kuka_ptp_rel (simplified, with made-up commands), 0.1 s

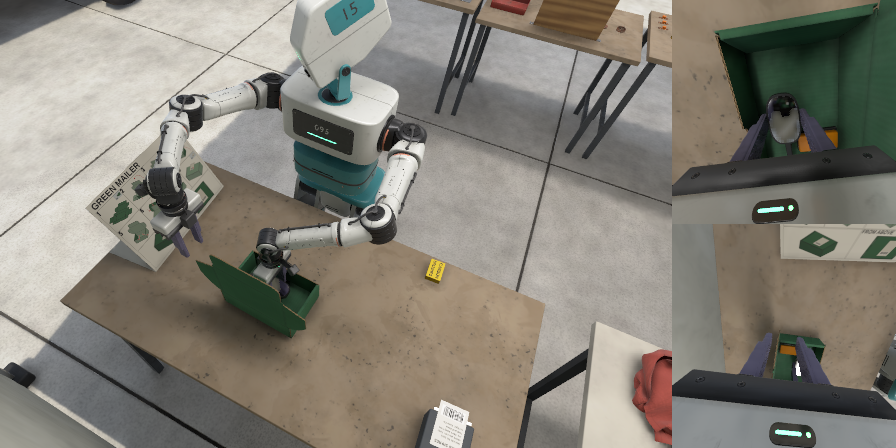R joints 104 19 -94 56 101 -98 -52, 591 -162 261, 0 0 -100, -100 2 0, 45. L joints 88 11 -107 77 92 -72 -25, 492 31 36, 0 0 -100, 100 -1 0, 57. Torso joints 359. Base. Camera 981 451 1220, -55 -25 -80, -47 88 4

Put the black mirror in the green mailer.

R: PTP_REL {A1 -0.07, A2 -0.05, A3 -0.03, A4 -0.04, A5 -0.03, A6 0.06, A7 0.00}
L: PTP_REL {A1 -0.19, A2 -0.08, A3 -0.58, A4 -0.06, A5 -0.09, A6 0.73, A7 0.11}
L: GRIP(72.5)
